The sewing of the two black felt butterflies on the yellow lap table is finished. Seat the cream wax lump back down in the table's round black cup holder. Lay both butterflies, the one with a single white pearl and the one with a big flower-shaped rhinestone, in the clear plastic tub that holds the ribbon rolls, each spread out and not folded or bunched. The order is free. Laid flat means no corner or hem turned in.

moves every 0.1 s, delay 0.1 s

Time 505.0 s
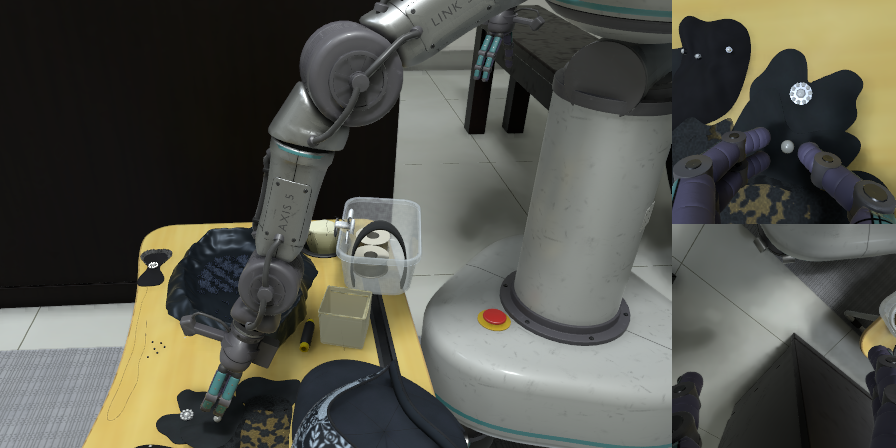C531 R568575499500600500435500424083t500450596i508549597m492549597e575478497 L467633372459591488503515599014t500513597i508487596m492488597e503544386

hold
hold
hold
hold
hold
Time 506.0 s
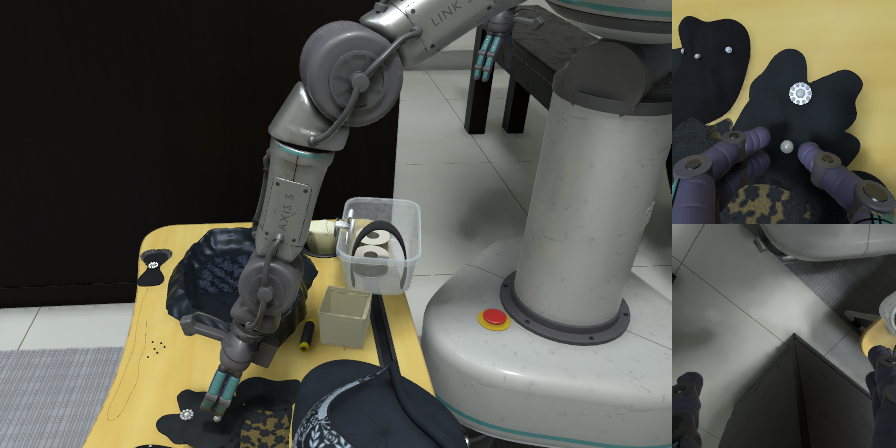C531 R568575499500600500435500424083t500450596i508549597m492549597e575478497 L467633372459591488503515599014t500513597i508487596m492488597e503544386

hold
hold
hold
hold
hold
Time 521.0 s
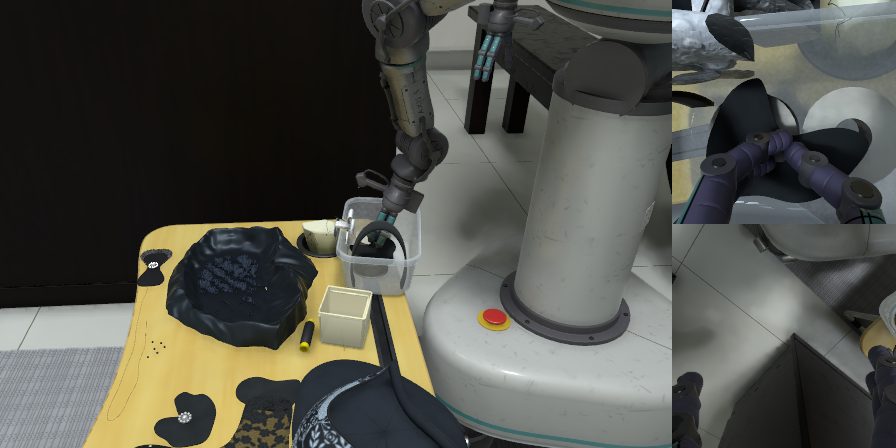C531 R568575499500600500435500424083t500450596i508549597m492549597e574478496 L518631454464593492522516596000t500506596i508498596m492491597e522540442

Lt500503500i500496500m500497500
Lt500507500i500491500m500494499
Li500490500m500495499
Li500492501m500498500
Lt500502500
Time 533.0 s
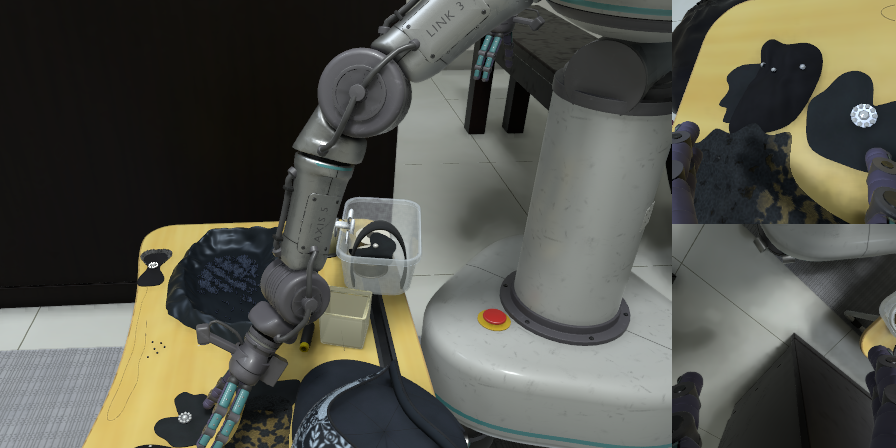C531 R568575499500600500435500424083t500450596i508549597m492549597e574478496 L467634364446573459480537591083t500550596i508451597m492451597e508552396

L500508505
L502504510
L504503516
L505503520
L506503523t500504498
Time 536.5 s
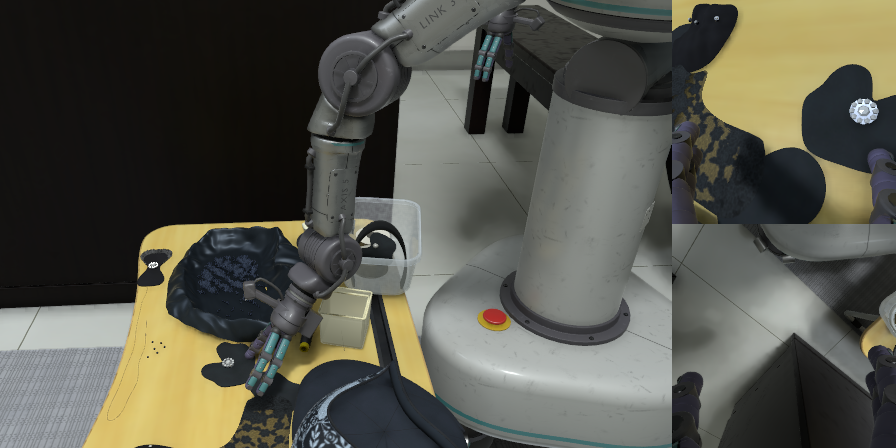C531 R568575499500600500435500424083t500450596i508549597m492549597e574478496 L476636387446573459480536591083t500551595i508451597m492451597e508551410

hold
hold
hold
Lt500498501
hold
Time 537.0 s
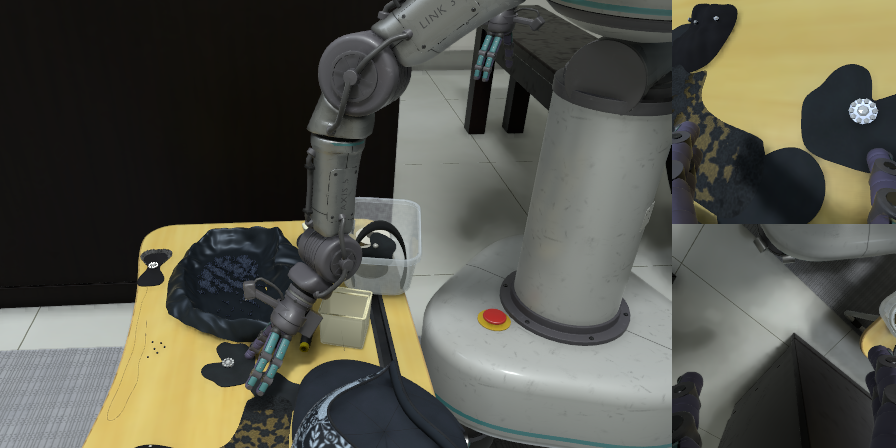C531 R568575499500600500435500424083t500450596i508549597m492549597e574478496 L476636387446573459480536591083t500551596i508451597m492451597e508551410

hold
hold
Lt500497501
hold
hold
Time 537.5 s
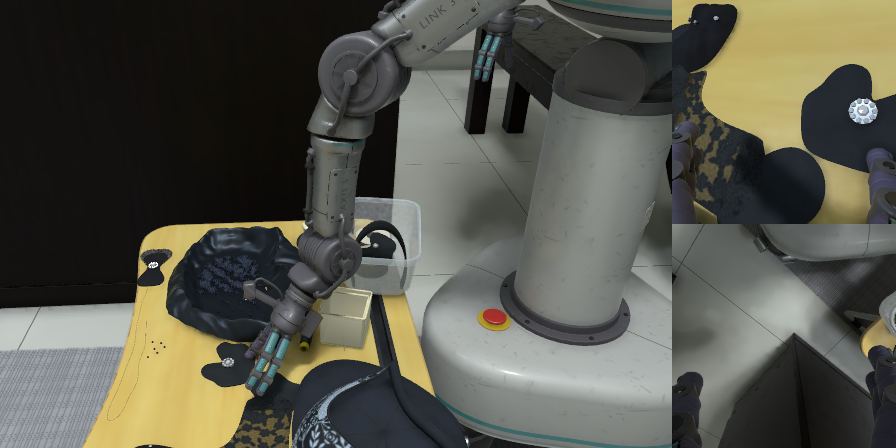C531 R568575499500600500435500424083t500450596i508549597m492549597e574478496 L476636387446573459480536591083t500551596i508451597m492451597e508551410

hold
hold
hold
hold
hold
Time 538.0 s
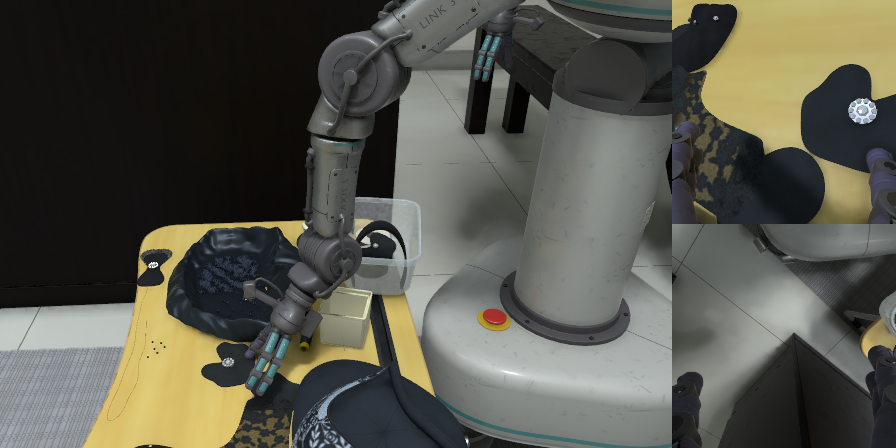C531 R568575499500600500435500424083t500450596i508549597m492549597e574478496 L476636387446573459480536591083t500551596i508451597m492451597e508551410

L503503496
L505503494
L506503493t500496502
L506502493
L504497495t500495502e495493504
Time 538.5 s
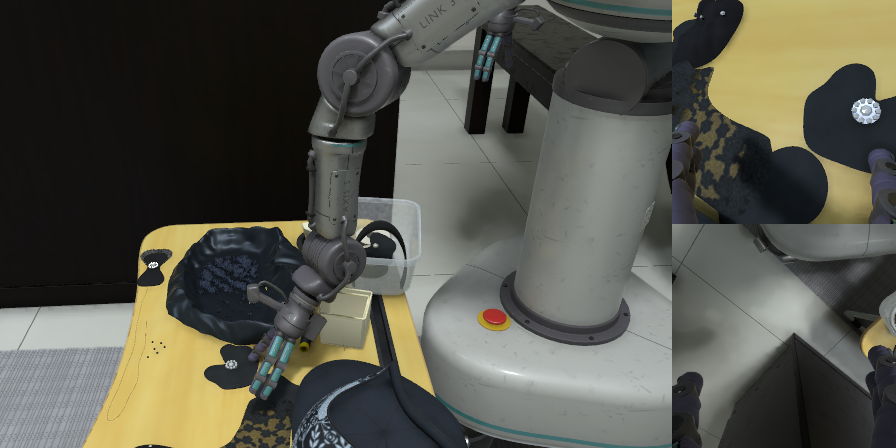C531 R568575499500600500435500424083t500450596i508549597m492549597e574478496 L477636385446573459480536591083t500551595i508451597m492451597e508551409

L501492498499501499500i500502500m500501500e492488506
L497492501501504498500t500496500i500505500m500505500
L494496503503507497500t500494498i500508499m500508499
L493501504503508497500t500492494i500510495m500510495
L494503504503507497500t500491492i500510492m500510492
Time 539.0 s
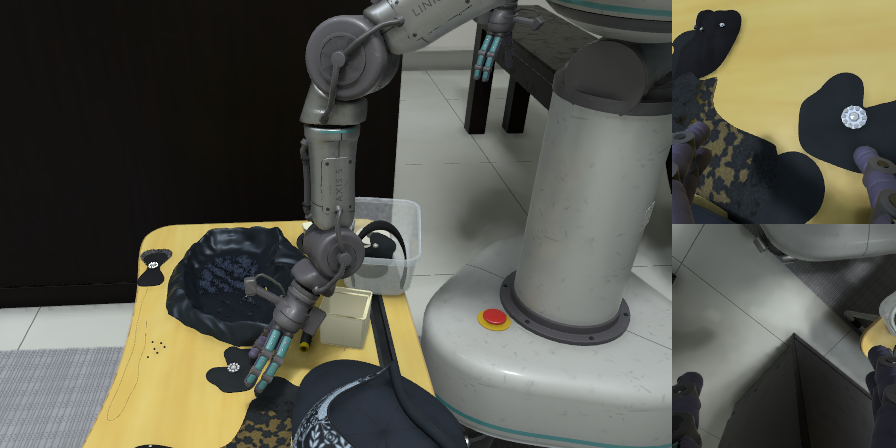C531 R568575499500600500435500424083t500450596i508549597m492549597e574478496 L476633385446576465488534593073t500542596i508458597m492458597e505547410

L494503504504507497500t500491490i500511490m500511490
L493503505504508497500t500491491i500510491m500510491
L493504505504508497500t500491495i500510495m500510495
L494504504503508496500t500490498i500510498m500510498
L494504504503507496500t500491499i500506499m500509499
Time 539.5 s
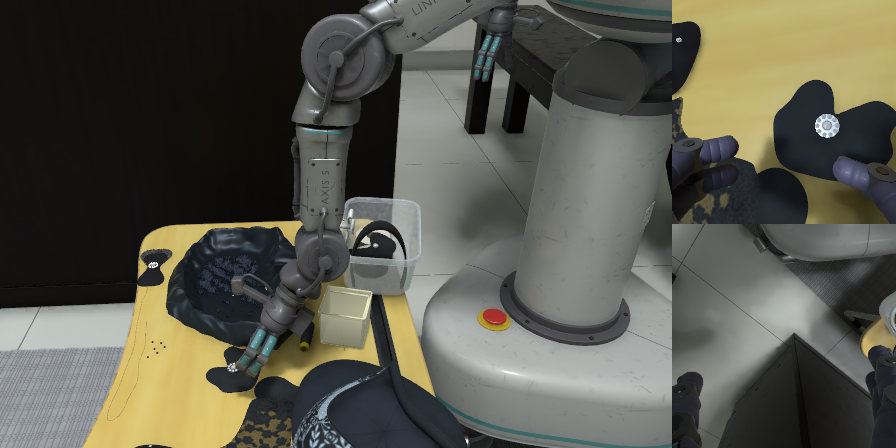C531 R568575499500600500435500424083t500450596i508549597m492549597e574478496 L473634388446581478503528596042t500528585i508475585m492475585e504546407

L493503504504507497500t500492500i500505500m500505500
L493504505504508497500t500497499i500500499m500500499
L493504504504508497500t500499499i500500499m500499499
L494504504504507497500t500502500i500502500m500501500
L494503504504507497500t500499500
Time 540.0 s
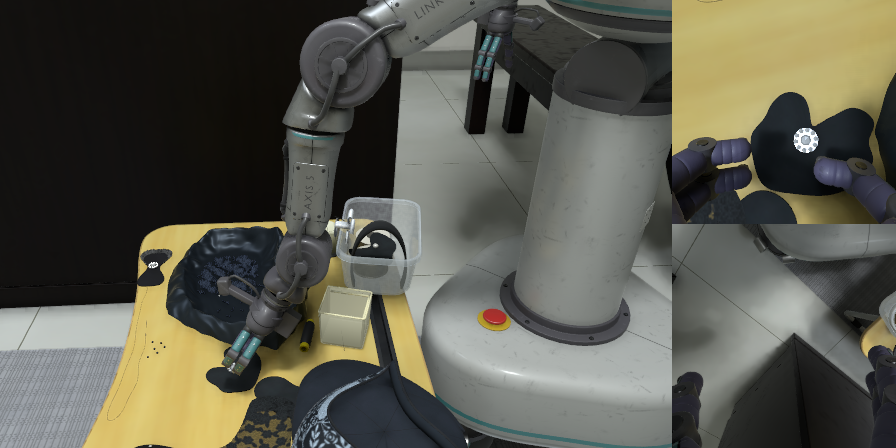C531 R568575499500600500435500424083t500450596i508549597m492549597e574478496 L470635390450586491519521596029t500520584i508480584m492480584e503546402

L493503505503508497500t500499500i500502500m500502500
L493504504503508497500t500499500i500501500m500501500
L495503503503506497500t500499500i500501500m500501500
L496502502502504498500t500498499i500502499m500502499
L497502501t500499500i500501500m500501500
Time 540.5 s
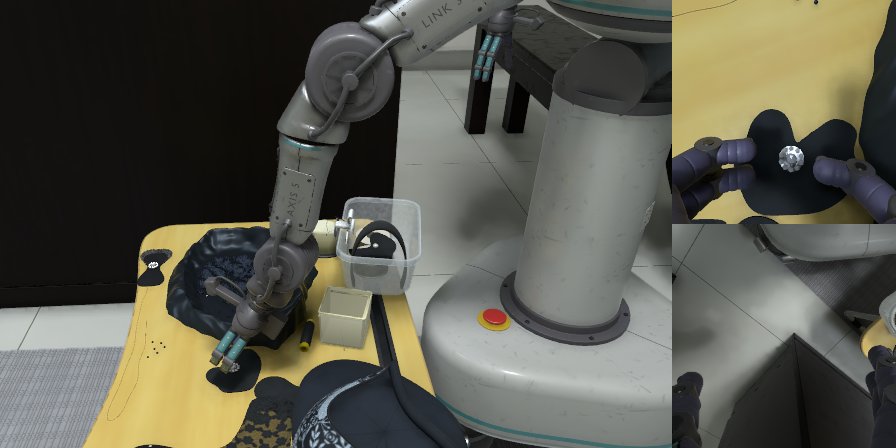C531 R568575499500600500435500424083t500450596i508549597m492549597e574478496 L467636393454589502531514594026t500519584i508482584m492482585e504546396

hold
Li500499501m500499501
hold
hold
hold
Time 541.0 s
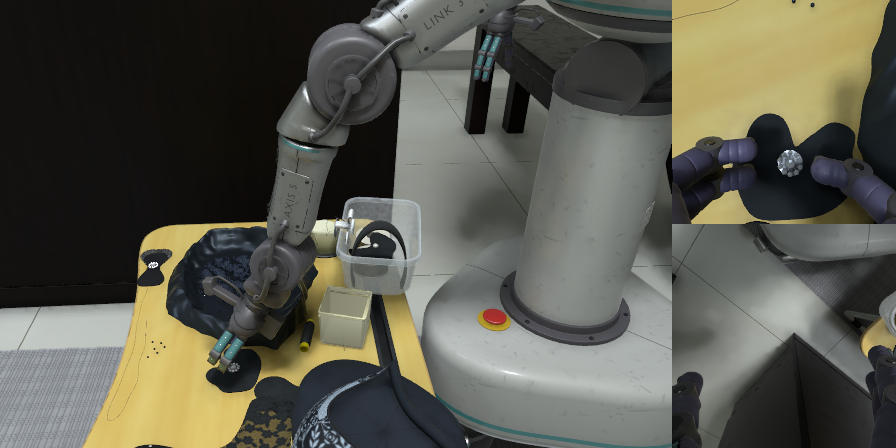C531 R568575499500600500435500424083t500450596i508549597m492549597e574478496 L466636393454589503532514594025t500518584i508482585m492482585e504547395

hold
hold
hold
hold
hold
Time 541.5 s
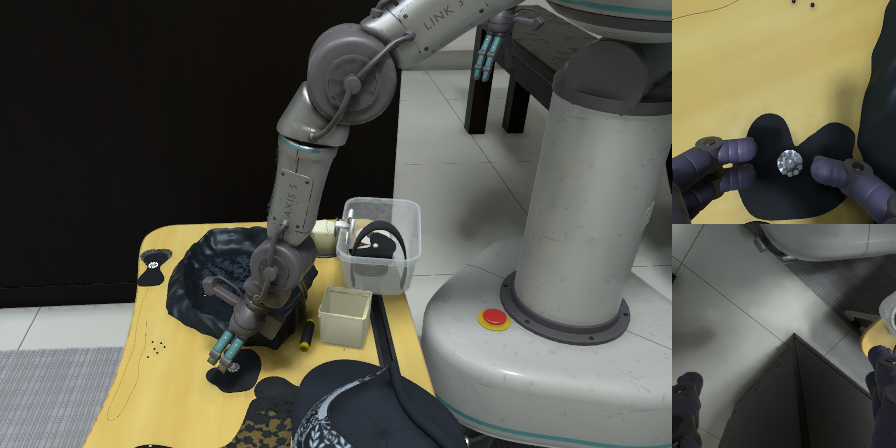C531 R568575499500600500435500424083t500450596i508549597m492549597e574478496 L466636393454589503532514594025t500518584i508482585m492482585e504547395

hold
hold
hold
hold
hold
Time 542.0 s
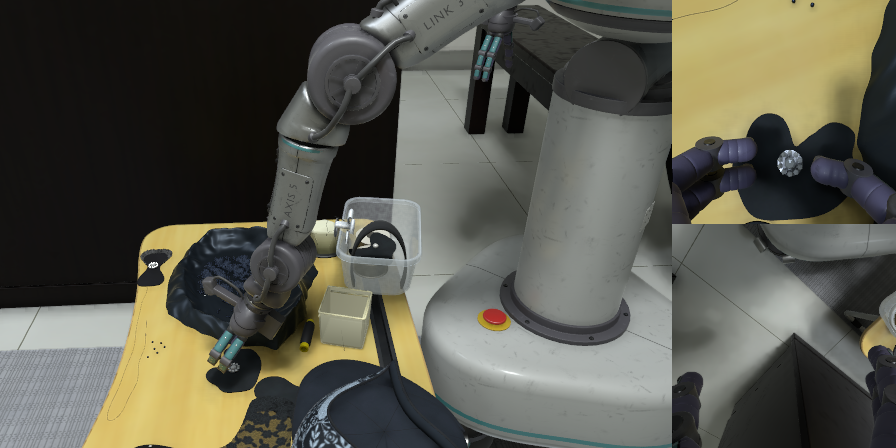C531 R568575499500600500435500424083t500450596i508549597m492549597e574478496 L466636393454589503532514594025t500518584i508482585m492482585e504547395

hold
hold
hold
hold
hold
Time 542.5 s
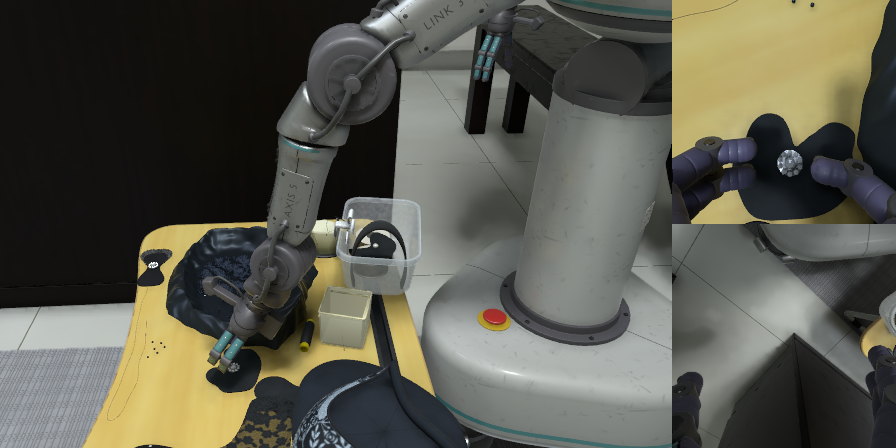C531 R568575499500600500435500424083t500450596i508549597m492549597e574478496 L466636393454589503532514594025t500518584i508482585m492482585e504547395

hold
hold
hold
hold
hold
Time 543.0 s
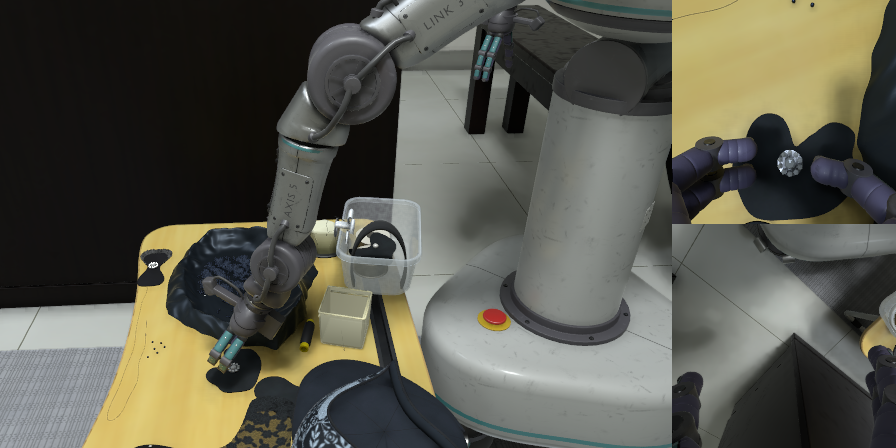C531 R568575499500600500435500424083t500450596i508549597m492549597e574478496 L466636393454589503532514594025t500518584i508482585m492482585e504547395

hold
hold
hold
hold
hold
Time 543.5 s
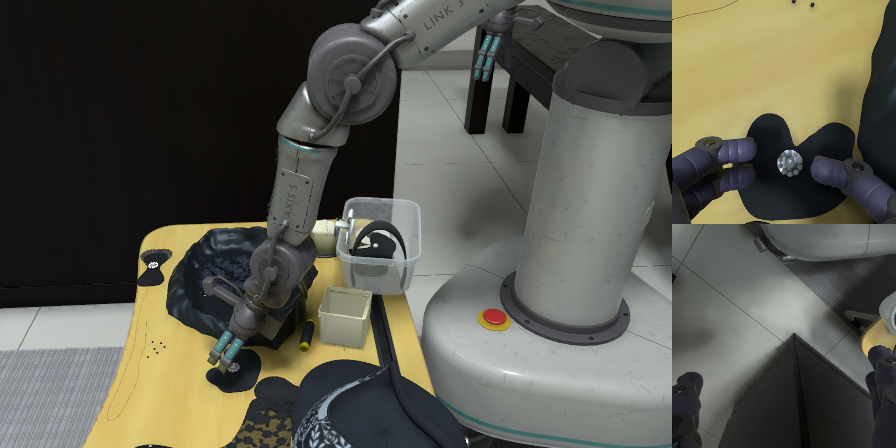C531 R568575499500600500435500424083t500450596i508549597m492549597e574478496 L466636393454589503532514594025t500518584i508482585m492482585e504547395

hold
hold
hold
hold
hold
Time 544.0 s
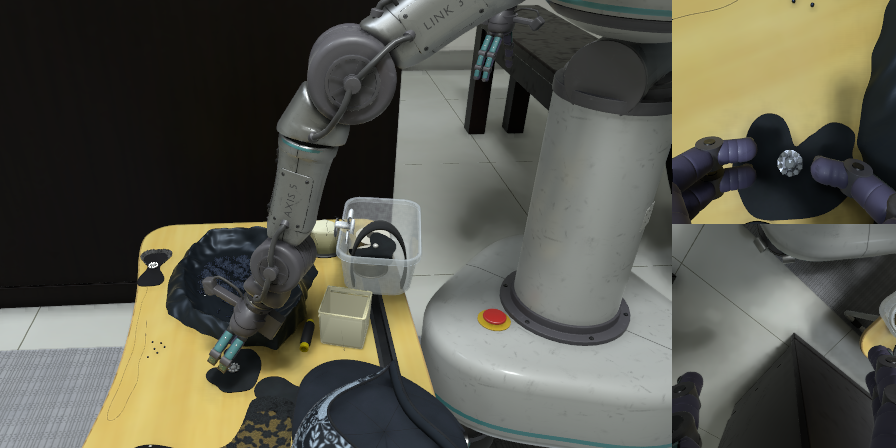C531 R568575499500600500435500424083t500450596i508549597m492549597e574478496 L466636393454589503532514594025t500518584i508482585m492482585e504547395

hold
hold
L500505501501501499500
L501509501501501498500
L500512501500501498500
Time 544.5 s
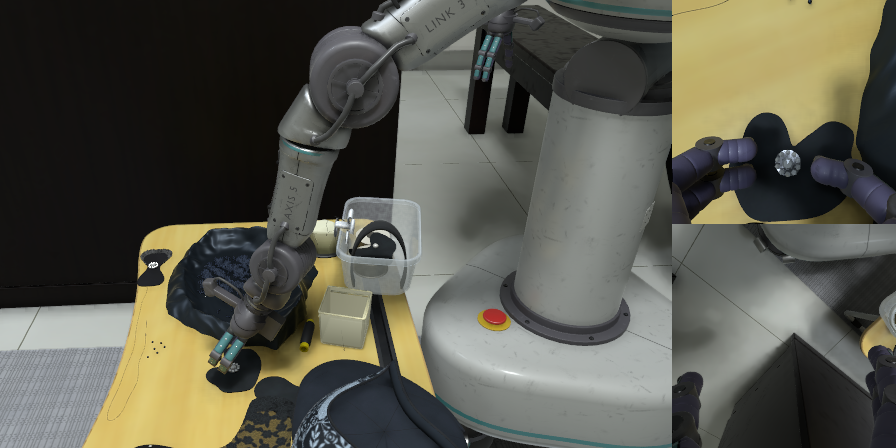C531 R568575499500600500435500424083t500450596i508549597m492549597e574478496 L467637393455589504533513593025t500518584i508482585m492482585e504547395

L500514501
L500513501
L500511499
L499507498
hold
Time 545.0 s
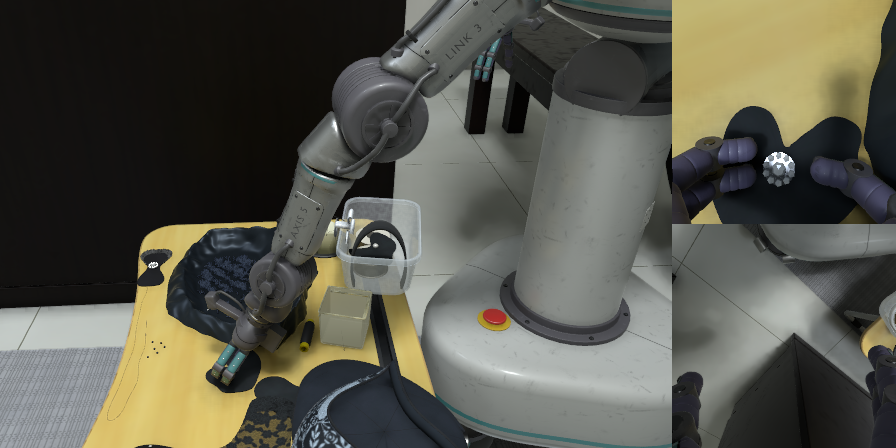C531 R568575499500600500435500424083t500450596i508549597m492549597e574478496 L467643393456590504534512593024t500518583i508482585m492482585e511555393

hold
hold
Lt500497501i500504500m500503500
Lt500495501i500505500m500505500
Li500505500
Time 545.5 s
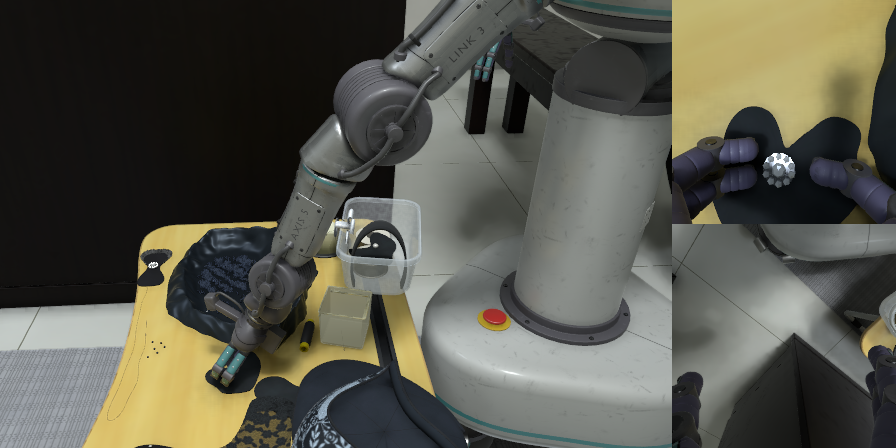C531 R568575499500600500435500424083t500450596i508549597m492549597e574478496 L467643393456590504534512593022t500517583i508484585m492483585e512556393

Li500505500m500505500
Lt500498501i500505500m500505500
Lt500498501i500505500m500505500
Lt500497501i500505500m500505500
Lt500496500i500505500m500505500
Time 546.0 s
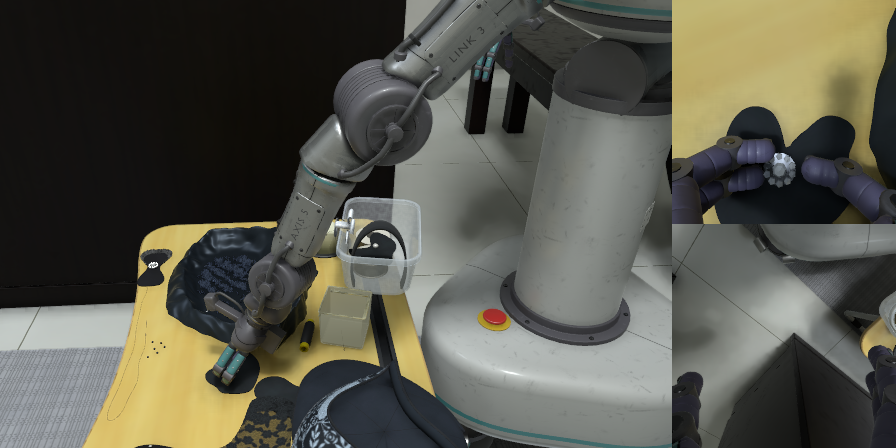C531 R568575499500600500435500424083t500450596i508549597m492549597e574478496 L467642393456590504534513593014t500514584i508491585m492486585e512556393

Li500505500m500505500
Lt500496500i500505500m500501500
Lt500496500i500506500
Lt500496500i500506500
Lt500501500m500501500
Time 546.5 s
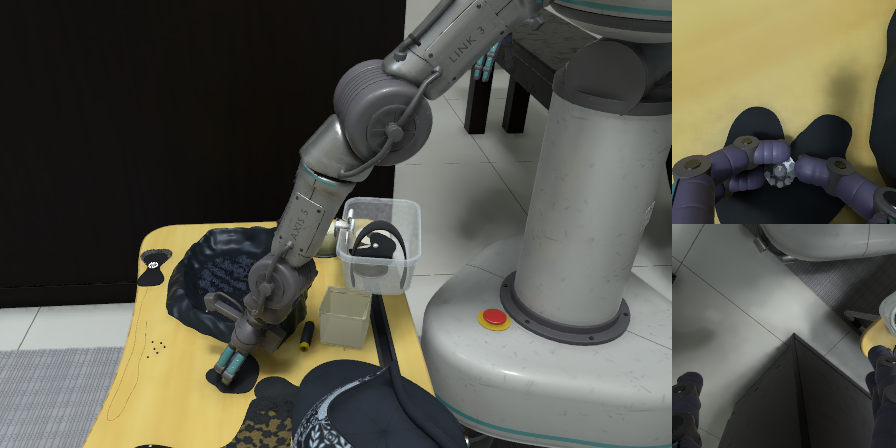C531 R568575499500600500435500424083t500450596i508549597m492549597e574478496 L467643393456590504534513593006t500510584i508498585m492486585e512556393

Lt500498498i500501498m500504499
Lt500496498i500502498m500505499
Li500501498
L500502502m500505499
L499498503
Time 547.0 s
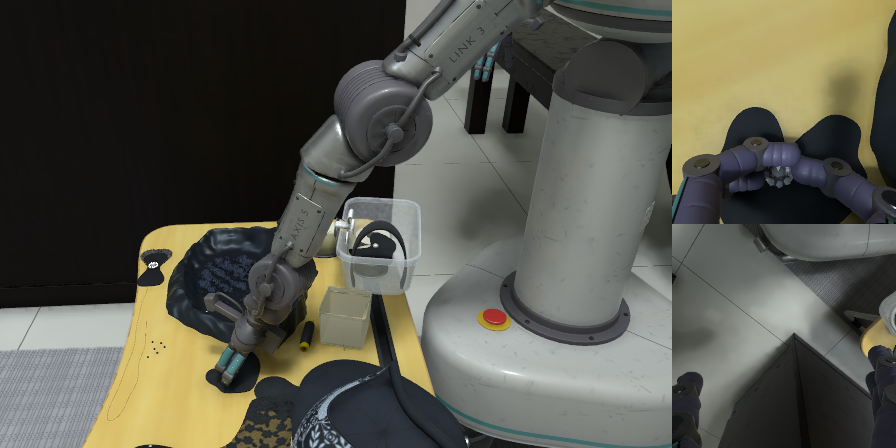C531 R568575499500600500435500424083t500450596i508549597m492549597e574478496 L467643393456590504534513593003t500509583i508502583m492487584e512556393

L498491502
L498485499m500504499
L498484499t500498499i500500501
L498487499
L499493500
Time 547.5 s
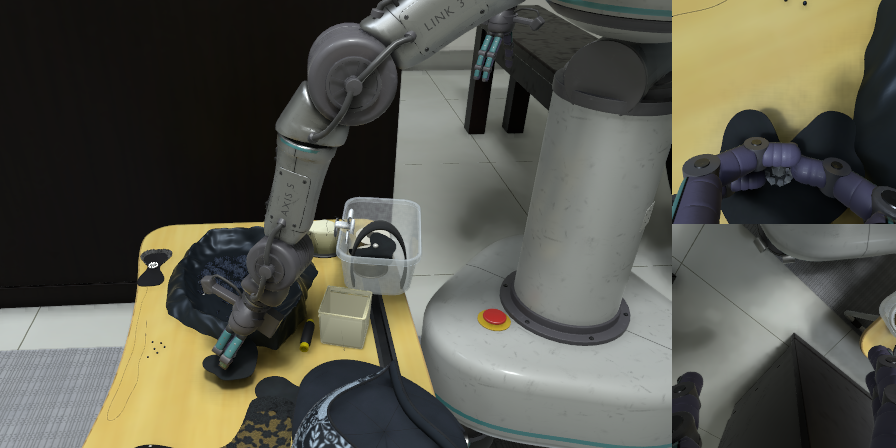C531 R568575499500600500435500424083t500450596i508549597m492549597e574478496 L466636394456590504534513593003t500509584i508502584m492487585e504547395

hold
hold
hold
hold
hold
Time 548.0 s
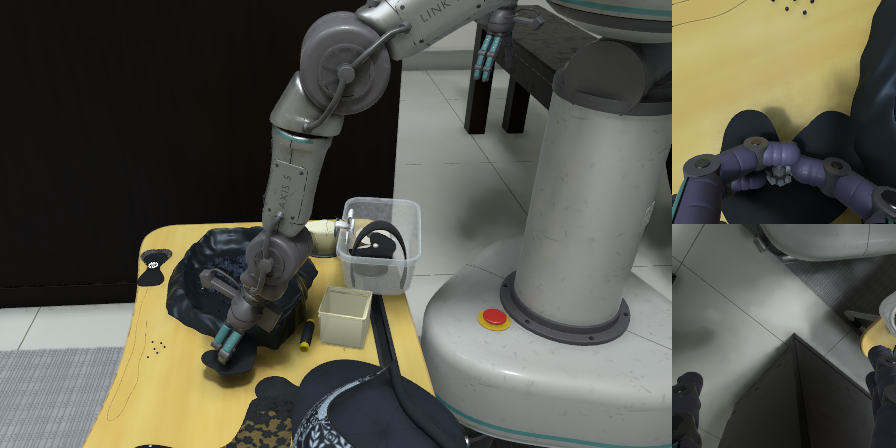C531 R568575499500600500435500424083t500450596i508549597m492549597e574478496 L466634394456590504534513593003t500509584i508502584m492487585e502544395

hold
hold
hold
hold
hold
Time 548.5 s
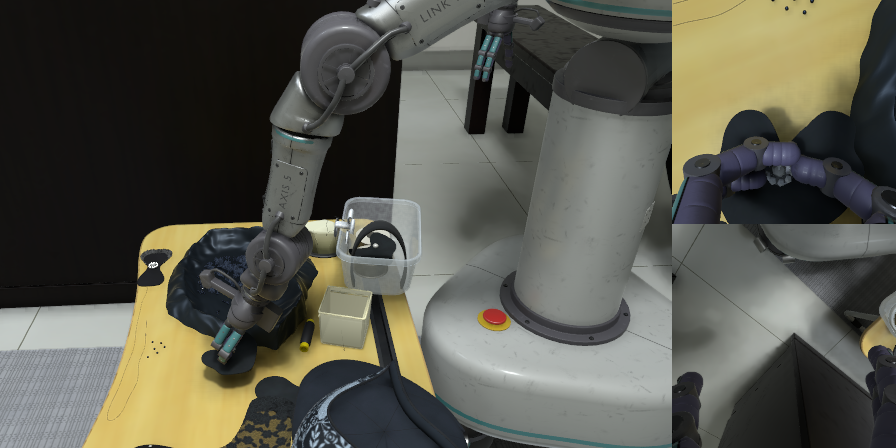C531 R568575499500600500435500424083t500450596i508549597m492549597e574478496 L466634394456590504534513593003t500509584i508502584m492487585e502544395

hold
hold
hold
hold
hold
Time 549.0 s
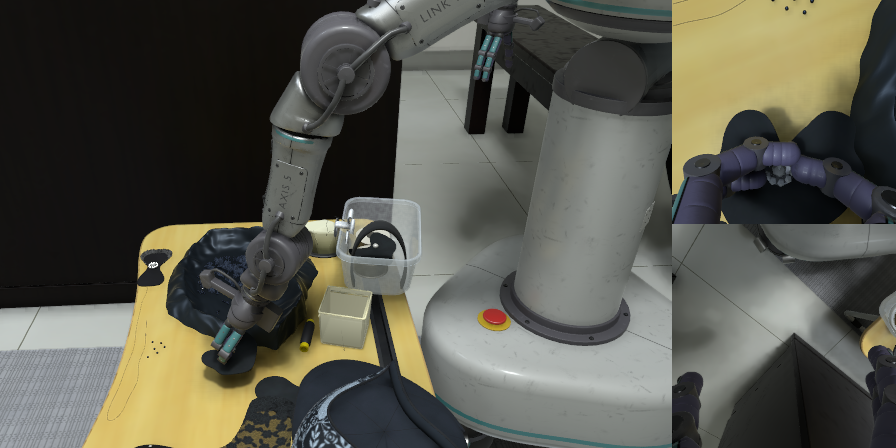C531 R568575499500600500435500424083t500450596i508549597m492549597e574478496 L466634394456590504534513593003t500509584i508502584m492487585e502544395

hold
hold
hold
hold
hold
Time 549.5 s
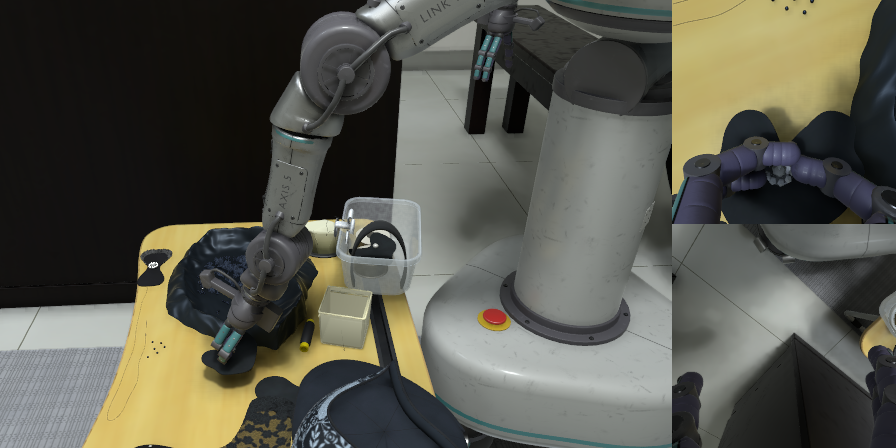C531 R568575499500600500435500424083t500450596i508549597m492549597e574478496 L466634394456590504534513593003t500509584i508502584m492487585e502544395

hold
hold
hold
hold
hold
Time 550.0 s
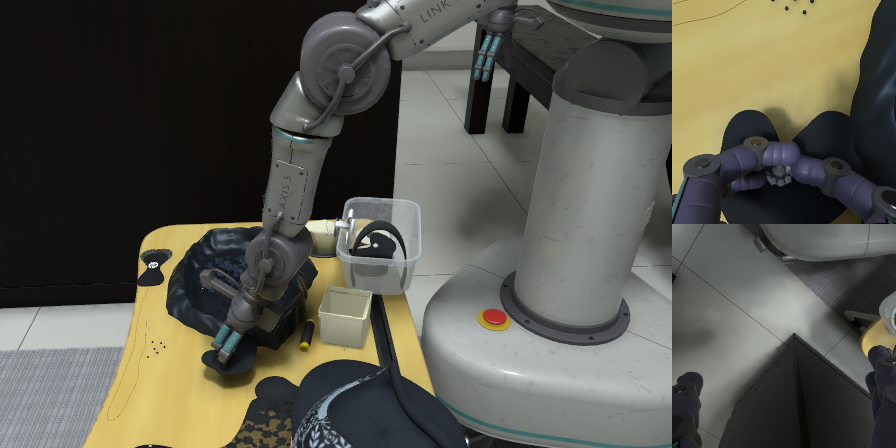C531 R568575499500600500435500424083t500450596i508549597m492549597e574478496 L466634394456590504534513593003t500509584i508502584m492487585e502544395

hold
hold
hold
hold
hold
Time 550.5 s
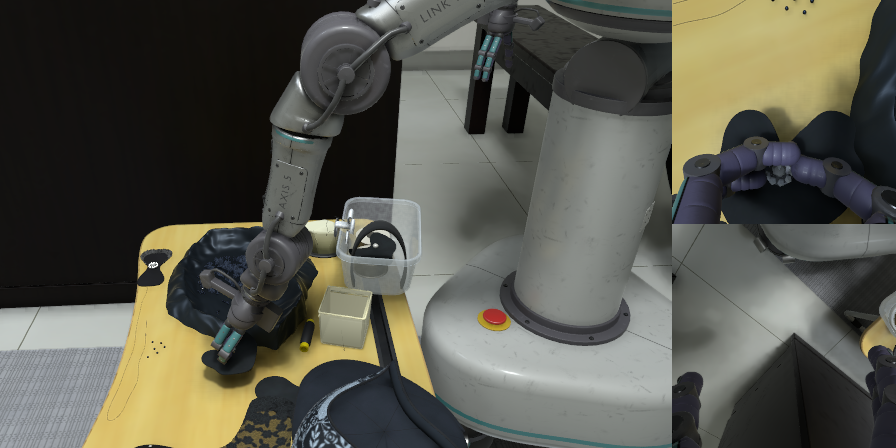C531 R568575499500600500435500424083t500450596i508549597m492549597e574478496 L466634394456590504534513593003t500509584i508502584m492487585e502544395

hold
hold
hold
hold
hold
